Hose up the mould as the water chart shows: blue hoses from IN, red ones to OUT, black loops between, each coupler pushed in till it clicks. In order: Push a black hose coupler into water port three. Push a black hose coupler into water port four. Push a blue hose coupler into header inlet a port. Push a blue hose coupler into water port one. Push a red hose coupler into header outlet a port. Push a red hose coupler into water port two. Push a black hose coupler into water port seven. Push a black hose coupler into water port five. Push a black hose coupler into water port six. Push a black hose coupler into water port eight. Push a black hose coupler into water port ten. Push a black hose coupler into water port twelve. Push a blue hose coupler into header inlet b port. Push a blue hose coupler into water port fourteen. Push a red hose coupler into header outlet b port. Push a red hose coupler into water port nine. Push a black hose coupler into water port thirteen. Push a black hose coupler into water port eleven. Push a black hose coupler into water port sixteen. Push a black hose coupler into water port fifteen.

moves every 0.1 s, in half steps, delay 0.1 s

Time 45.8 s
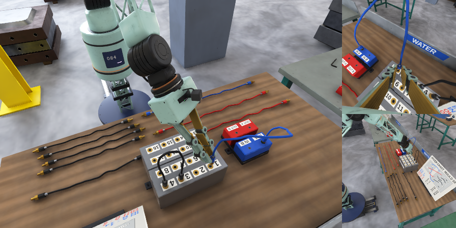C548 R524637334547581465442499419016e445492445

hold
R500502500
R500508500498500500500
R500514502498500498500
R500516502498500498500
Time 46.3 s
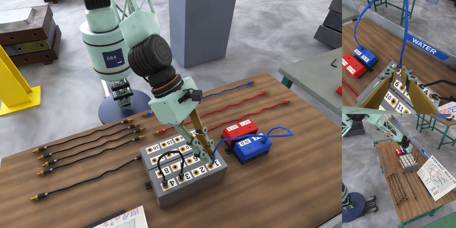C548 R524638334547581465442498419016e446493445

R500514500
R500514500
R500514500
R500514500
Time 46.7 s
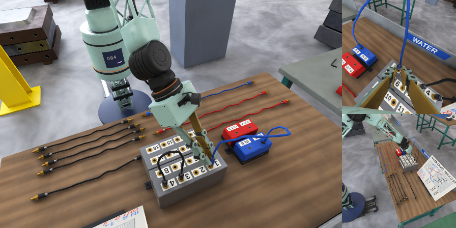C548 R524641334548580464442498419016e446495444

R500518500
R500522500
R500522500
R500524500
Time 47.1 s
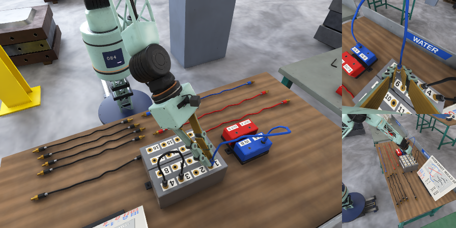C548 R524642334548580464442498419016e446496443

R500528500
hold
hold
R500508502
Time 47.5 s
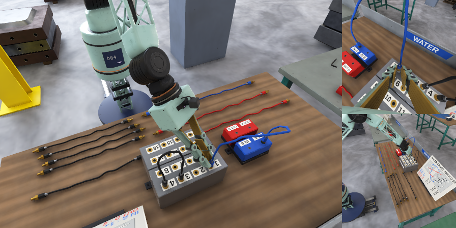C548 R524644334549579464442498419016e446496442

R500500502
R500498500
hold
hold
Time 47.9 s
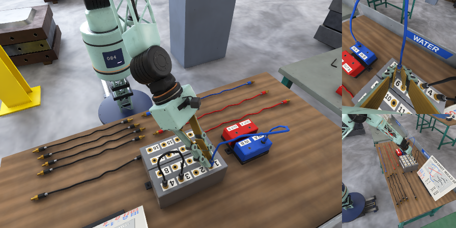C548 R524644334547581465442498419016e446496443

hold
hold
R500500500498500500510
hold
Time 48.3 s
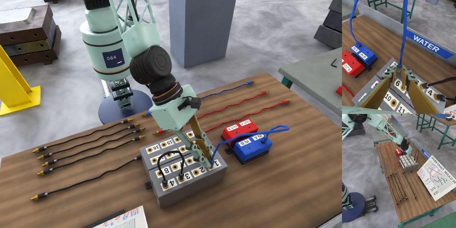C548 R524644334547581465442498419016e446496443

hold
hold
R498494502
R496484504
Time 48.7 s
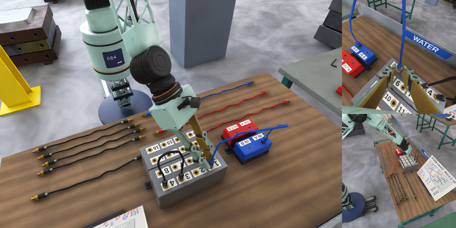C548 R524644334548580464442498419026e446496443

R491474509502502502500
R491468515
R494472524506504506503
R498482528507506509500
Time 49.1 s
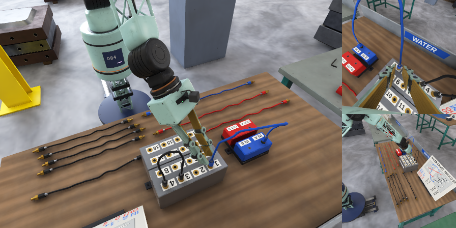C548 R522638337546581464441498419026e445490447

R506492529509508511500
R510500531511510513500
R514506533513510515500
R513508537513512517500
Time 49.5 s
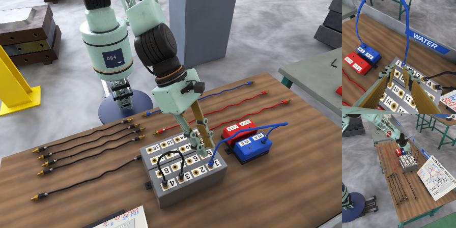C548 R524636343538586467436499423029e449488451

R515508543515514519500
R518508549518516521500
R520510560522520524500
R525512574530524528500
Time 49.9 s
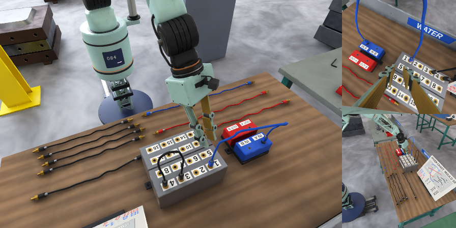C548 R527638353524594475428499430029e458489455

R532514587536528531500
R537514595540532531500
R544516604542538529500
R554520608542546523500
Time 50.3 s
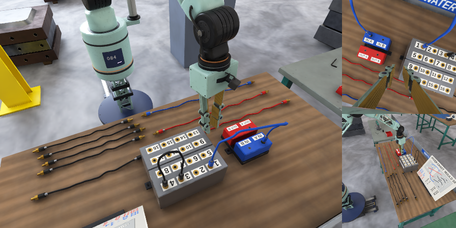C548 R533640372501600497415499448029e472499456

R562524611543552517500
R570524611541558511500
R574526612542562505500
R576526614542564499500
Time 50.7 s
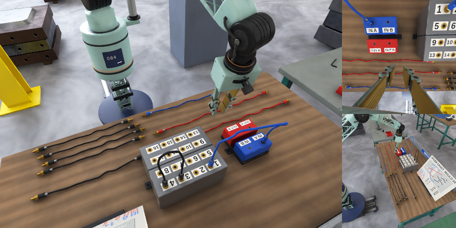C548 R547644395494597525401498485029e483513454

R578524610541564493500
R581522602539564489500
R582524590537566485500
R584522578536566481500
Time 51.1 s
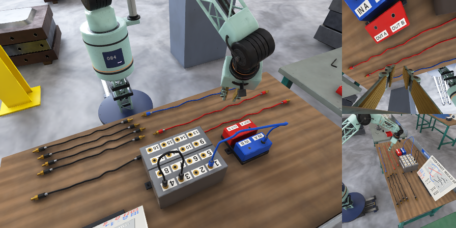C548 R564650418514587547405498531029e485515454

R583522564532564476500
R580520552528562474500
R573520546524558474500
R565518541518552475500
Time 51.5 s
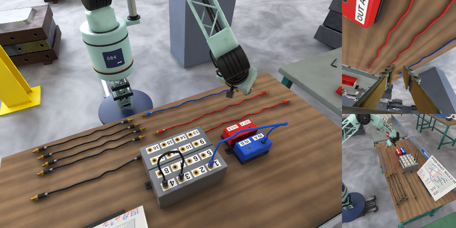C548 R581654432547573550428499570029e484513455

R560518535514546477500
R554520530509538481500
R548524528507530486500
R542528523503518490500
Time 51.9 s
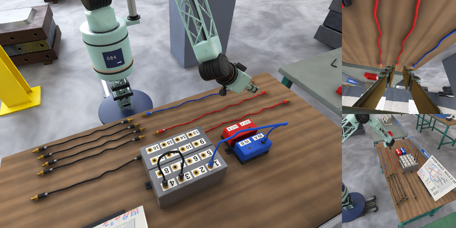C548 R594659439570560538452499588029e488513459

R535526517500510494500
R523522510
R516512507
hold
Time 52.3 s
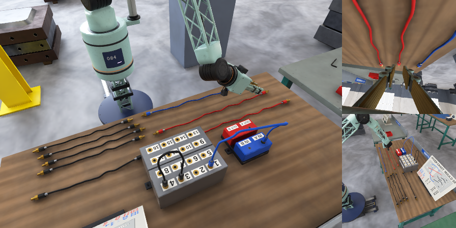C548 R600664443574558535458500591029e492517460

hold
hold
R500500500
R502502500
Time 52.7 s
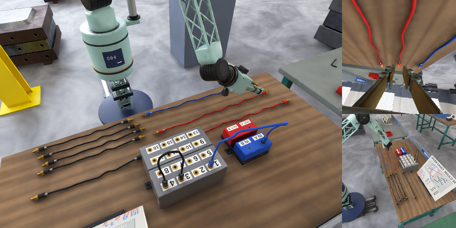C548 R601664443574558534458500591029e492517460

R506504502
R514506507500498500500
R525512512500496500500
R535518515500496500500
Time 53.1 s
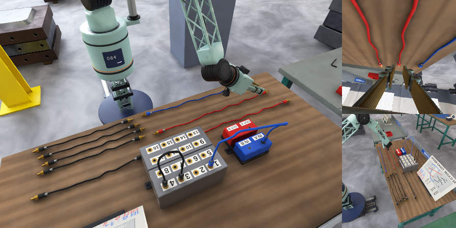C548 R604665444574558535457500590029e494519461

R537524515
R533526514500498498500
R525522512
R517520509
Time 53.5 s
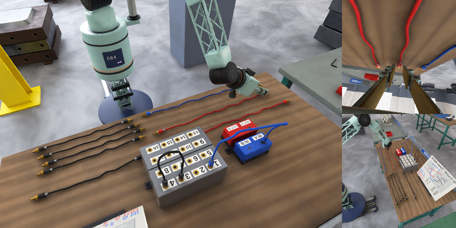C548 R611671447573557538454500589029e499526462

R510512505
R506508502
hold
hold
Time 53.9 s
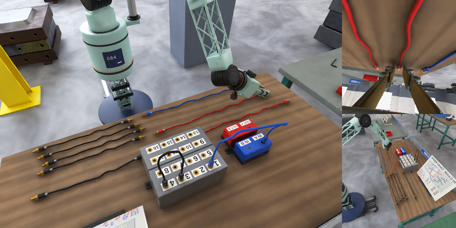C548 R612672448573557537455500589029e501527462

hold
R500500500500500500470
hold
hold
hold
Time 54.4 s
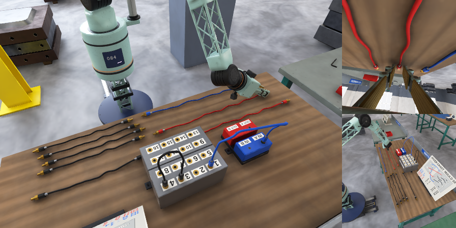C548 R612672448573557537455500589019e501527462

hold
hold
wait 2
R500492500
R502480500500500502500
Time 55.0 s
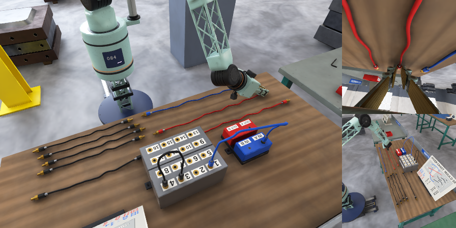C548 R612672448573557537455500589016e500527462

R502464498498498506500
R502454494495494510500
R501450484491488517500
R500454474488484523500
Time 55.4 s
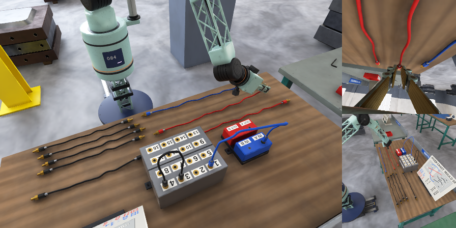C548 R613666448571560537453500589016e499522464

R498458468484482527500
R497462462482482529500
R497462458478482530500
R495460454476480532500
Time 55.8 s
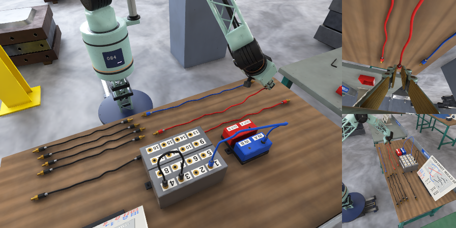C548 R612655440551577538441499581016e500516469

R488462447471480534500
R477464438467482536500
R459466425461484537500
R444470414457486541500
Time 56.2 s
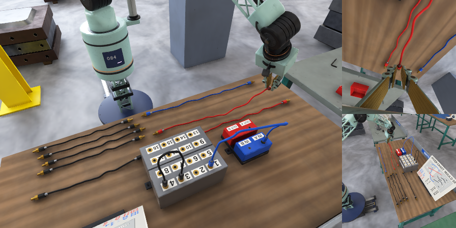C548 R608647428526593526430499572016e503517473

R435478407453486545500
R429482402448486546500
R431488403444484548500
R435492407442484548500
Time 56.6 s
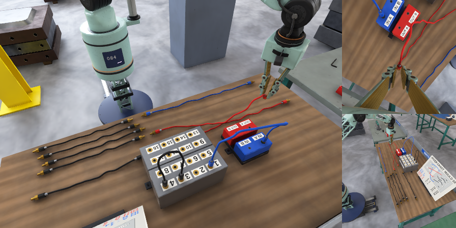C548 R594642408497600497423500564016e508519477

R442500411443484544500
R444506418445484538500
R455514432456488529500
R467520451468492520500
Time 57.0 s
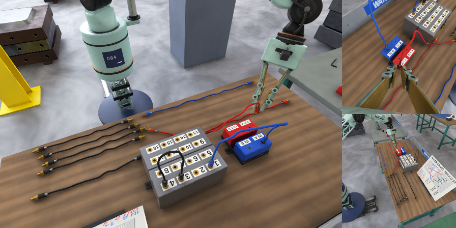C548 R582642389474588461416499555016e513522482

R482522471481494513500
R491520487
R496512496
hold
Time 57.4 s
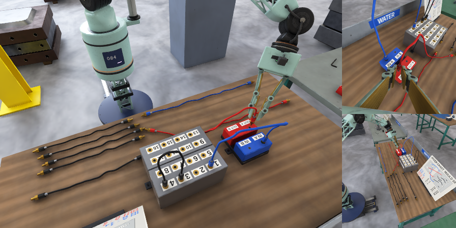C548 R578646384469582451415499552016e515525483

R498500500
hold
hold
hold
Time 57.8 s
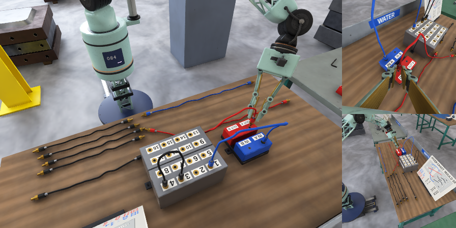C548 R578647384469581451415499552016e515525482

R500506500498500500500
R500514502
R500516502
R500514500
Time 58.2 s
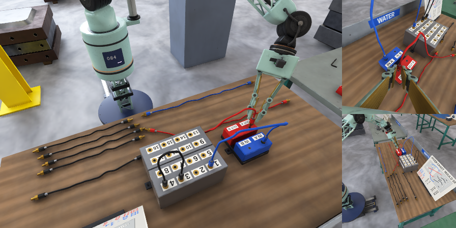C548 R578649384469581450415500552016e515526483

R500512500
R498514500
R498516500
R498520500
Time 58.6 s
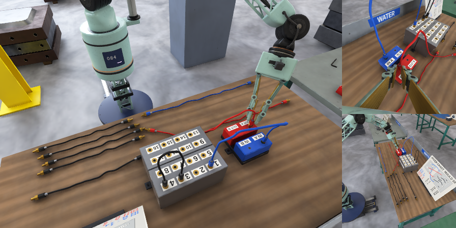C548 R578651384470581449415500552016e516527482

R498522500
R498522500
R498526500
R498528500
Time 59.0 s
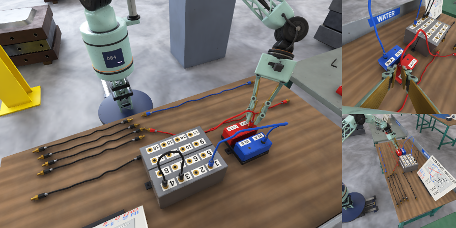C548 R578653384469580449415500552016e517529482

R498524500
R498518500
R498510500
R498502500
R496500500
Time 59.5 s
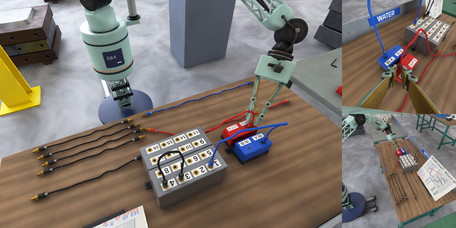C548 R578654384469580449415500552016e517529482

hold
R498500500500500500500
hold
R498500500500500502510
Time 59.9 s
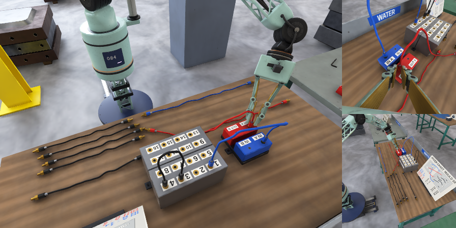C548 R578653384470581449414501552016e516528482

hold
hold
hold
R502500502
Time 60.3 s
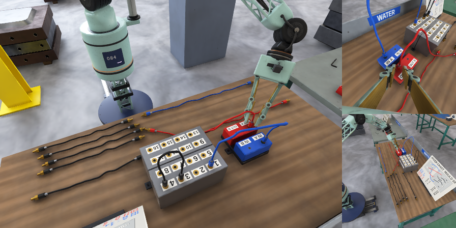C548 R578653384470581449414500552026e516528482

R506492506
R507486515502498498500
R500478522508492495500
R488476525515486493503
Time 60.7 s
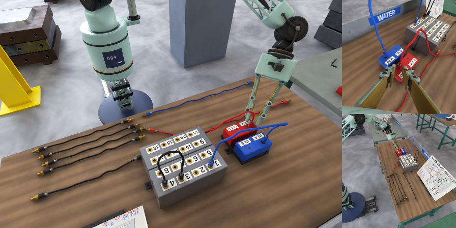C548 R579652386471582450414500550026e515524484

R470480522523476490500
R455490517531468486500
R445494510537466487500
R445498508539468487500
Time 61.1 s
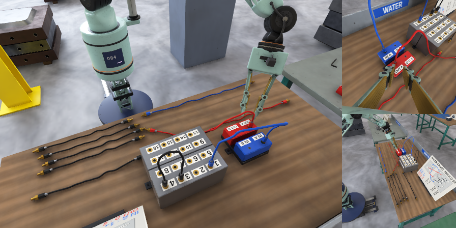C548 R572648390485590459406500533029e502505481

R447502506539468491500
R446500504539470493500
R448500504538470495500
R444502504538468497500
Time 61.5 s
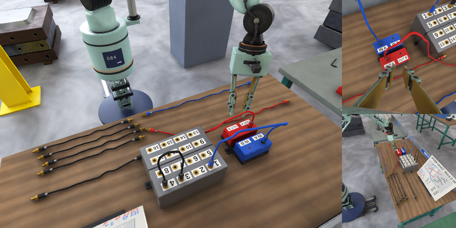C548 R561649392498598481400499510029e489499472

R438504503540464501500
R430506501540458503500
R418510498540452505500
R406512495537446509500
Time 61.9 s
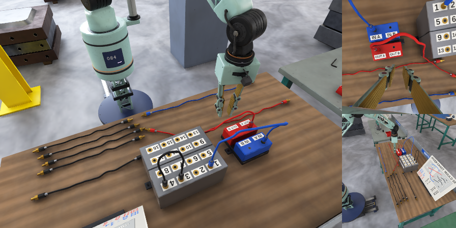C548 R549649392499600503401499485029e482501463

R396516492535442513500
R392516492533438518500
R388516490530436522500
R390518490528436526500
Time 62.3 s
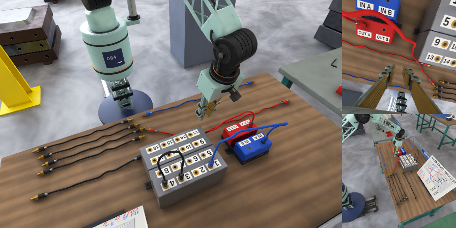C548 R524652391482595524420501440029e477513449

R390518490524438532500
R396518490520440534500
R407520489516448533500
R415520490510458529500
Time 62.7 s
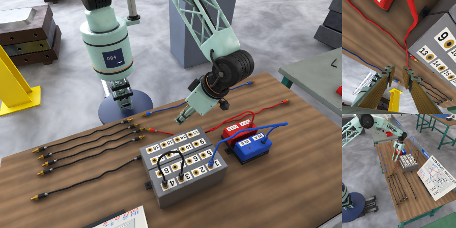C548 R502656388454585525453501412029e480522446

R432520491504472522500
R446516494501484514500
R464512495
R478508498500498504500
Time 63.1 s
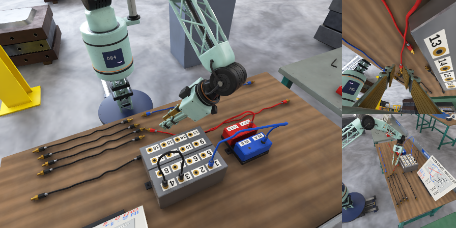C548 R488660387441578520469500405029e480523445

hold
hold
R500500500
hold
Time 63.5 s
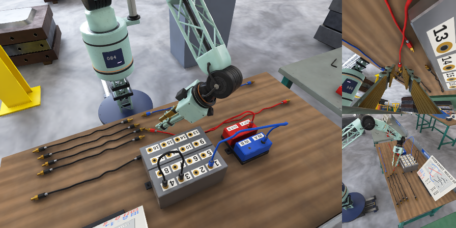C548 R487660386440578519469500405029e480524445

hold
hold
R494504502500498500500
R486510503500496500500
R475518506500492500500
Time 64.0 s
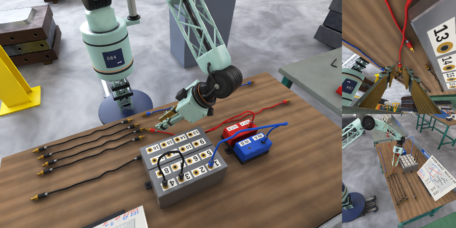C548 R486661386440578518470500404029e480523445

R469524508500488500500
R467530510500488500500
R471532508500492500500
R478530504
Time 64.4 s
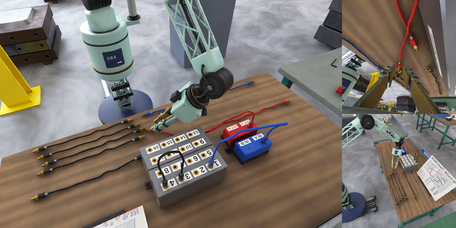C548 R480666388439577515477500403029e479522445

R486524503
R492516501
R496510502
hold
